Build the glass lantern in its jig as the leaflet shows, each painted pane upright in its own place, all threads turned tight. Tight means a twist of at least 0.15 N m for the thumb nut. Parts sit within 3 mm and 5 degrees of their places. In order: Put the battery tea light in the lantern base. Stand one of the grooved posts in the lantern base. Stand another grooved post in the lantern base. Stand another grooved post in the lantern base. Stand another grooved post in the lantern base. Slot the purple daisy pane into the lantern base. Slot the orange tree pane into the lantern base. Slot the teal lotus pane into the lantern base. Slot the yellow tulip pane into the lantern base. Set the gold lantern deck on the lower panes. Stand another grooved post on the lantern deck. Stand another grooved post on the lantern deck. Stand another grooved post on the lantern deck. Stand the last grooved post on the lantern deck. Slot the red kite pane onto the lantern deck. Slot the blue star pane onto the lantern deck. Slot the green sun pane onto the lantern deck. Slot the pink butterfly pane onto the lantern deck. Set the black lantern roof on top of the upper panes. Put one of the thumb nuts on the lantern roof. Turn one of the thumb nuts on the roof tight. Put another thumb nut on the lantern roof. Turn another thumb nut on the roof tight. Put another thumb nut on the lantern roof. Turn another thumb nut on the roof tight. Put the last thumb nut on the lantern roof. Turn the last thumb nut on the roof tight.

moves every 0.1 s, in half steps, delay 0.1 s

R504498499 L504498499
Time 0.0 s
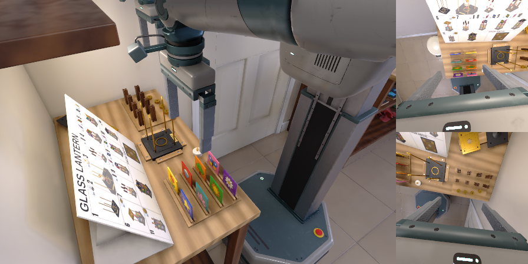C541 R460590461500600500447500585128e498474520 L494590352500600500446500584128e550508288

B499504498
B497516494
R504496499 B495531489
B493544484
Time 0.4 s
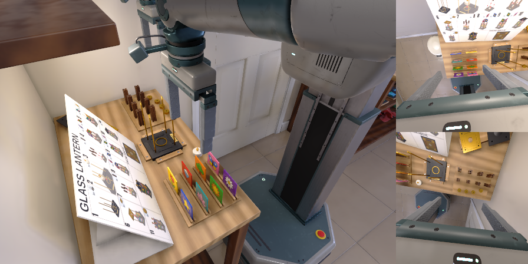C541 R463591460501600500448501585128e500474519 L496590351501600499447501585128e551508287

B491552481
B491556479
B491554480
L495500507 B492546482
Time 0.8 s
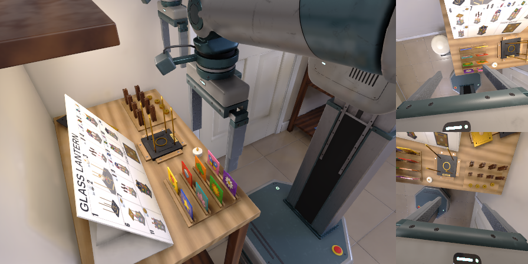C541 R485590448500600500453500588128e525474505 L510589336500600500453500588128e560508270

B494535486
B497521492
hold
hold
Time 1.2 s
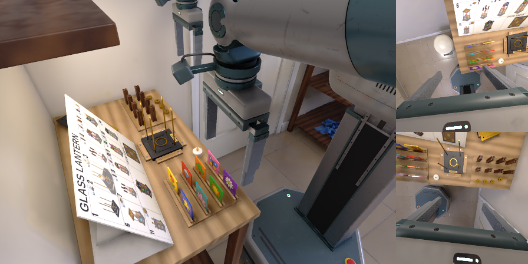C541 R492590444500600500456500590128e535474500 L514590332500600500455500589128e562508264

hold
hold
hold
hold
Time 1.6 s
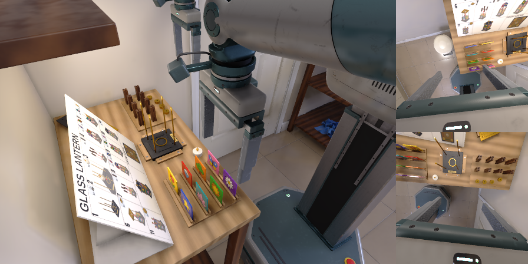C541 R491590445500600500456500590128e535474500 L514590333500600500455500589128e562508264

R504496496
hold
hold
hold
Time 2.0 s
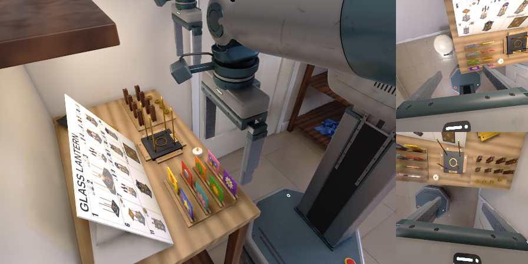C541 R491590444500600500456500590128e535474500 L514590332500600500455500589128e562508264

hold
hold
hold
R516498499494512496500 L499496510506488499500
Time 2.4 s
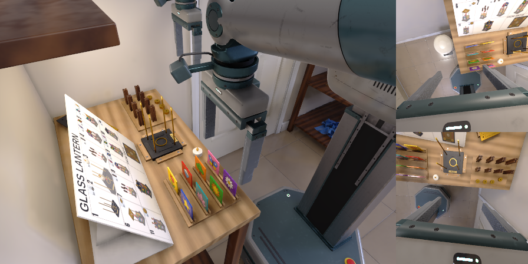C541 R491590444500600500456500590128e535474500 L514590332500600500455500589128e562508264

R532500501489526491500 L492490521514474499500
R553502494479546484500 L483484541524454496500
R567500486474560480500e538528551 L475476554533438495500
R571496472468568473500e542532556 L469468564539430493500
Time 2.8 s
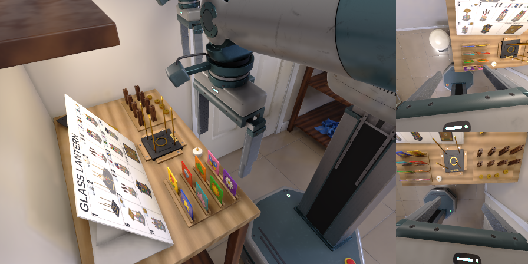C541 R498591444506599489477512597128e539477507 L511588338501599511437492577128e562510263

R567492461464570471500e540536551 L464462569543426491500
R556486448462570469500e536540553 L460458571545426490500
R547480442461568467500e532544549 L456452573547428488500
R533474437461568465500 L454446572547428486500
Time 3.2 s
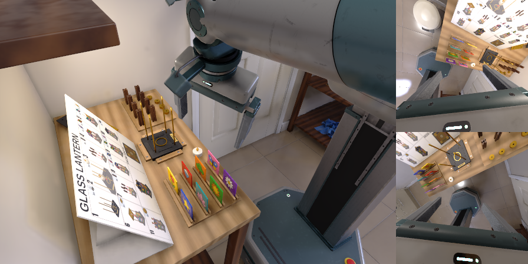C541 R508589436514592464520533592128e547483516 L504581350497594535410482540128e562513262

R522468434459566462500 L452442574547430484500
R510462433459566462500 L452438574550432482500e498512498
R499456434459564462500 L450436572550432480500
R487450437459564460500 L448432568552434478500
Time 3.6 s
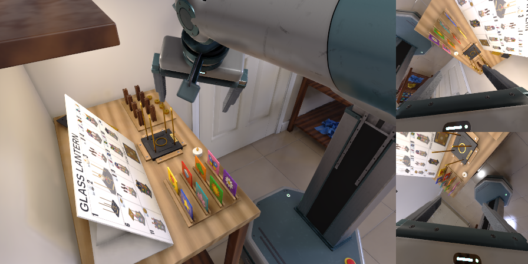C541 R510584425513578438561543567128e552490522 L495572363487582556401487496128e562514262

R477446440459562458500 L448430566552436476500
R464444447457562458500 L449430562554438474500
R454444454457562458500e508550525 L449430560554440472500
R443444463459560457500 L451430556557440471500
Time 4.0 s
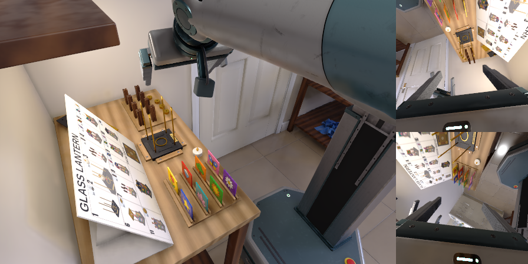C541 R504575416503558419588536529128e554499528 L486560374474565571409509459128e561515262

R434446470460560455500 L453430554557442469500
R425448480460560455500 L456432549559444467500
R417452489460560455500 L458438545559448465500
R410458501460560453500 L461442539559450463500
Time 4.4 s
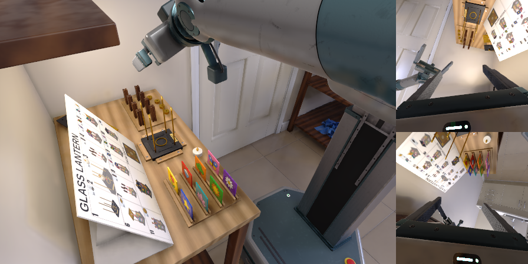C541 R492566412485540409599513490128e555506531 L478549382460546579431542441128e560511265

R407464508460558451500 L461446535559452461500
R402474518462558451500 L465454533560452459500
R399480528462558451500 L467460529560454459500
R399490536464558449500 L472468526558454457500
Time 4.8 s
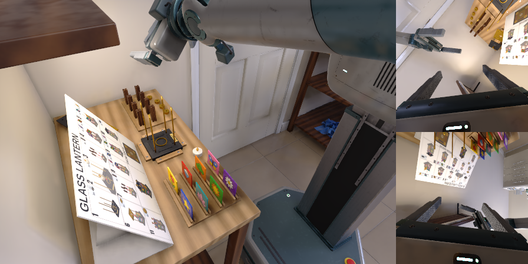C541 R475562415464526411588479458128e555515533 L472542389447530580462575446128e560500272

R398500542464558449500 L474476520558456455500
R398510550464558447500 L479486516558458455500
R399520554464558447500 L483494515558458453500
R405530560466558445500 L487504513558458453500
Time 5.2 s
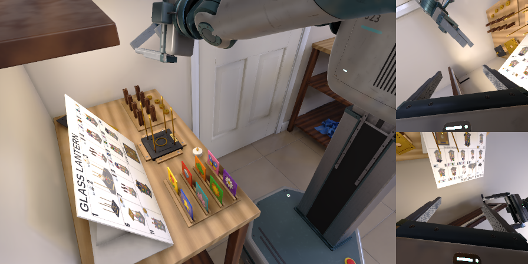C541 R457563423443523421559444441128e553526535 L467539392435520573496596471128e559492280

R408540565468556445500 L493514513556458450500
R414548569468556445500 L499524512556460450500
R420556572468558445500 L505532510556460448500
R428564572470558445500 L511542509554460448500
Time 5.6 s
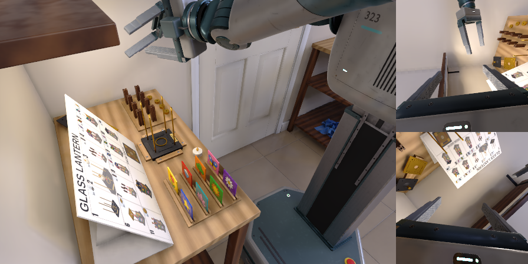C541 R442571434429531437517420442128e550534535 L466542395424518563528596507128e556493286

R436570575473558444500 L517550509553460446500e473524534
R446576574473558444500 L527560510553460446500e471530534
R454582574475560444500 L533568511551458446500e471532534
R464584571477560444500 L541576509549456446500e469540534
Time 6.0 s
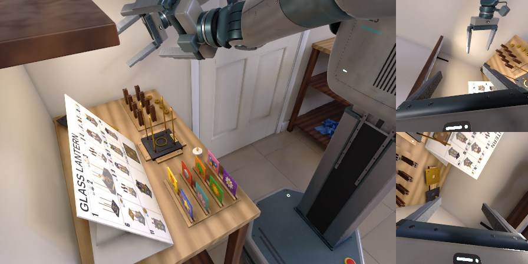C541 R432584447423547456471414458128e546537533 L469552396417525550549575544128e551497291

R472584568477560442500 L549582508547456444500e469544534
R481582565479560442500 L560586507547454444500e467552533
R489580561479560442500 L570590506545452444500e467556535
R497574556483560442500 L578596504541450445500e467562539
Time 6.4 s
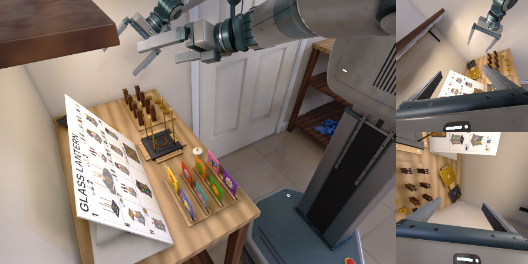C541 R427599458430567474434426487128e539539529 L478566398416540537553541574128e546505296

R504568552483560442500 L586598505537448445500e468562546
R510556545485562443500 L594598502535444445500e468570546
R513544541487564443500 L596592500530446448500e472566548
R513528533491566445500 L574564500521460464500
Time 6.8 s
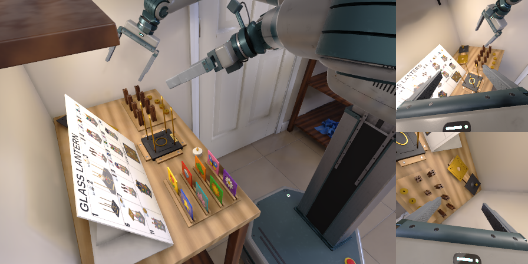C541 R428609467450586488414453521128e530542524 L492583398423560522534508594128e541516303

R512512525492566447500 L542534499
R507490517496568450500
R501474508498566454500
R502474502501548468500
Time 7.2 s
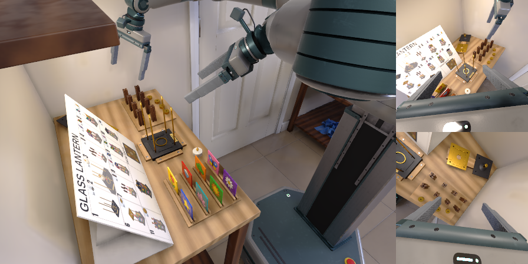C541 R428610471475597499419480556128e519544515 L497587398426565518525502597128e540520305

R502482500
R504490502502510494500
hold
R502496500500500500500
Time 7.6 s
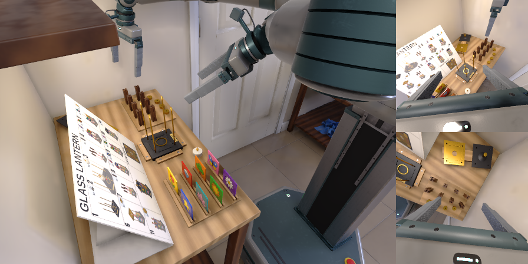C541 R429608471482598502425486565128e515544512 L497587399427565518526502597128e540519305

hold
hold
hold
L504498498
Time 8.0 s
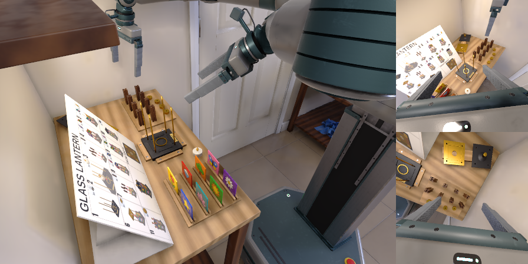C541 R428608471482598501425486564128e515544511 L497587398427565518526502597128e540519305

R506494500 L506496499
hold
R504494498
hold
hold
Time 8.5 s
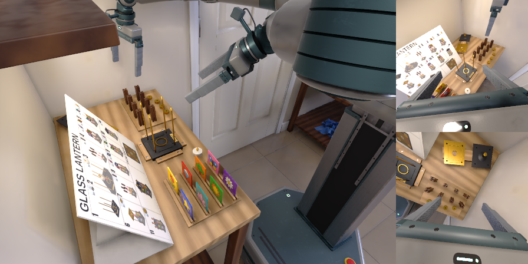C541 R429608471482598501425486564128e515544512 L497587398427565518526502597128e540519305

hold
R491466493501526490500
R481438486502548480500
R481438484502546480500
hold
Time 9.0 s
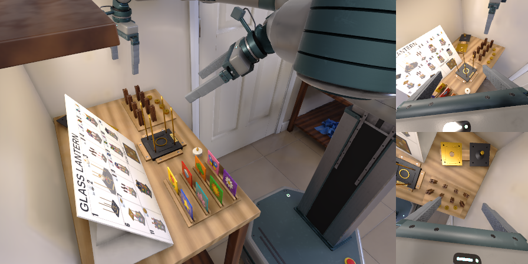C541 R426602470489599503435490575128e508543504 L497587398426565518526502597128e540519305

R500484496
hold
hold
hold
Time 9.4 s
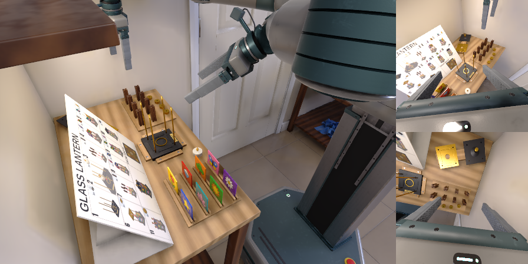C541 R425599469493600505441492580128e506543503 L497587398427565518526502597128e540519305

hold
R502498496 L502498496
R502498496 L502498496
hold
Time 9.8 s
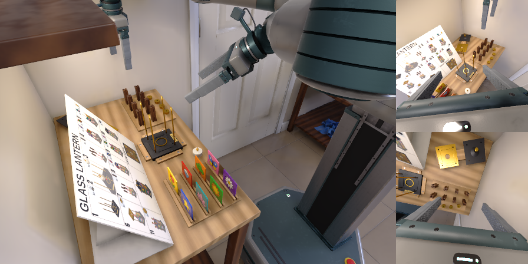C541 R425599469493600505440492580128e506543502 L497587398427565518526502597128e540519305

hold
hold
R500516504500502498460 L502518498500500500460
R493538511498506498460 L502542498500500498460
R486568521496510496460 L502572500500500498460e490556505
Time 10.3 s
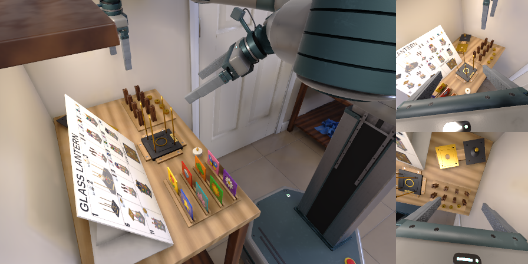C541 R425601469494600505441492580107e506543502 L497589398427565518526502597107e539521305

R480588528495512494460 L502596500500500498460e489570511
R477600530495512494460e480530472 L504610500502500500460e489582511
R480602528495512494483 L504620500502500500460
R484588523494510496500 L504622500502500500476
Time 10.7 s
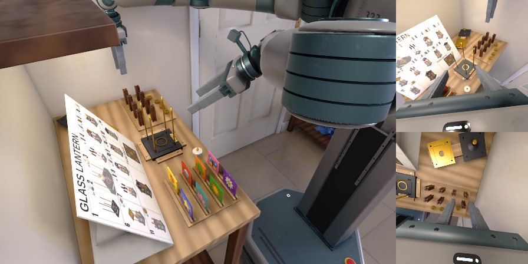C541 R422614473497600502445497584042e504547500 L497602398427566518525501597070e538530306

R493574515496508498500 L506622499e499596514
R497560510 L506616499500500498500e501584510
R500548506 L504608498e505580510
R502530502 L504594500e505572506
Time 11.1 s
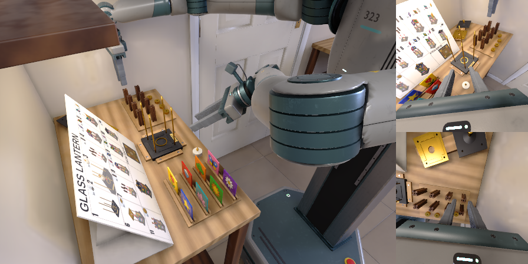C541 R419629476500600500450500586036e502553496 L497625398428566519525501597046e538550308

L504578500e510576499
L504562498e515578491
L504548498e515566489
L502530498502500500500
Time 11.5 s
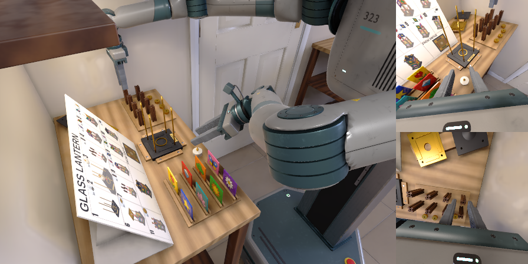C541 R419632477500600500450500586036e502553496 L497639398428567519525500597046e540562308

hold
hold
hold
hold
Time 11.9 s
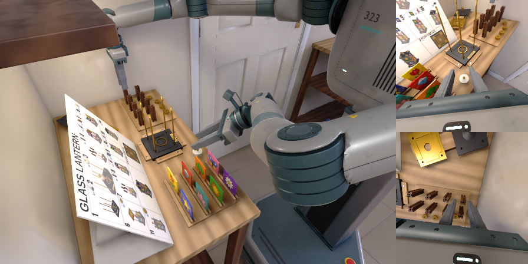C541 R419632477500600500450500586036e502553496 L497642398428567519525500597046e540565307

hold
hold
hold
hold
R504496500 L504496502
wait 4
L502514500
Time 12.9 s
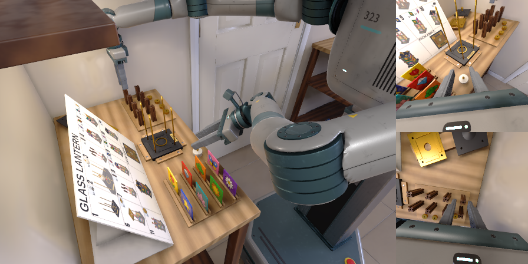C541 R419632477500600500450500586036e502553496 L497641399428567519525500597046e540564307

L502530500
L502544500e514550501
L502548500e520564496
L502544498e520560496
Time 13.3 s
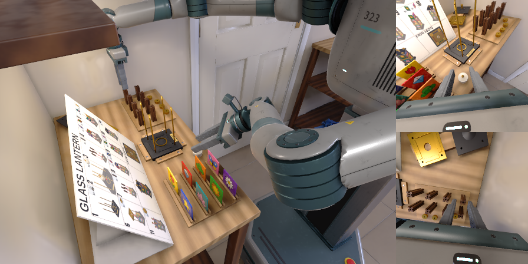C541 R419632477500600500450500586036e502553496 L497648399428567519525500597046e542571307

L502536498
L502522498
R502496500
hold
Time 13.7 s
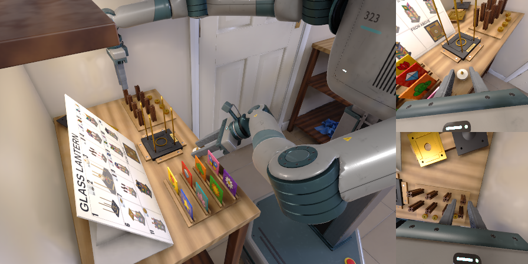C541 R419632477500600500450500586036e502553496 L497653399428567519525500597046e544577307

hold
L504498498500500500482
hold
hold
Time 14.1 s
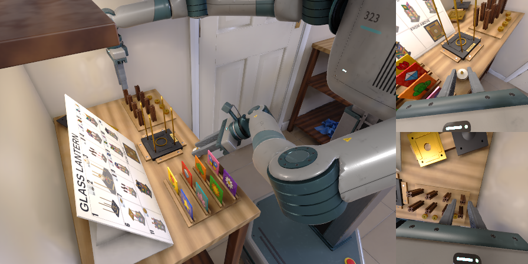C541 R419632477500600500450500586036e502553496 L497653399428567519525500597034e544577307

L502498500
L502498500500500500492
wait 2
L502476498
L502450498
L502416498e482444495
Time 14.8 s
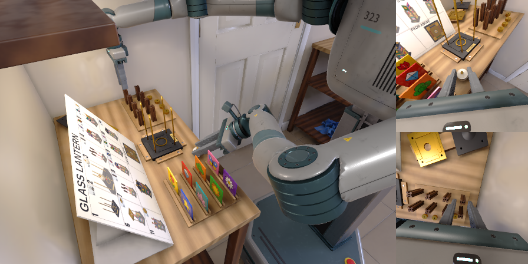C541 R419632477500600500450500586036e502553496 L497650399428567519526500597034e544575306

L502392498e478426494
L502374500e478416494
L502366500e480410494
L502362500e483406493
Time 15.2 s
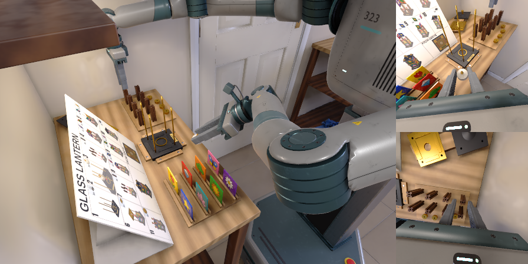C541 R419632477500600500450500586036e502553496 L497631399428567519525500597034e540562305

L498364502e486408499
L481370506e490412501
L459380515e491418509
L428408524e492438521
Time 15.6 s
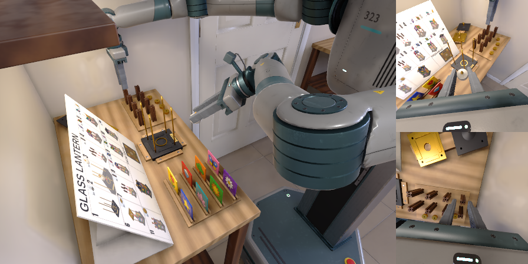C541 R419632477500600500450500586036e502553496 L494609400428567519525500597034e538547304

L403438534e491460533
L384468539500500502500e490478547
L380492540
L389516535
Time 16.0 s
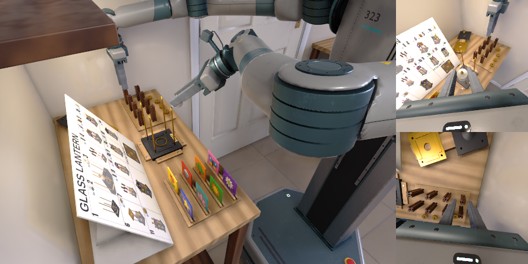C541 R419632477500600500450500586036e502554496 L476602406428567518525500597034e537541311

L407542528
L442580517e499562542
L471608508e504578530
L494628501e508588523
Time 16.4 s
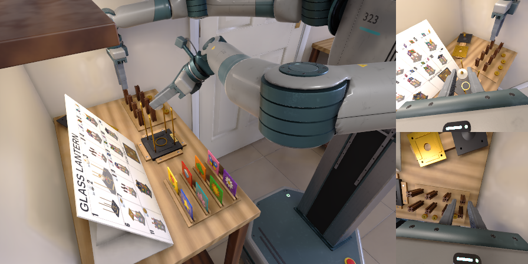C541 R419632477500600500450500586036e502553496 L464613410428567519525500597034e536549318

L502634498e512594519
L504630498e514590519
L504616500e516582521
L506592500e514566519
